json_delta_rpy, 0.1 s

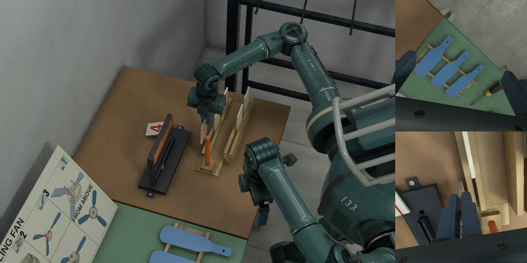R 383 -441 922, 1 -2 -100, -86 51 -2, 4. L 352 14 1149, 0 0 -100, 0 100 0, 110. Base. Camera 648 827 2571, -11 -59 -80, -98 20 -1

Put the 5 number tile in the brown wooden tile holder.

{"right": {"position": {"x": -1.6, "y": 1.5, "z": -0.5}, "rotation": {"roll": -0.1, "pitch": -0.2, "yaw": 0.0}, "grip": 0.00}}
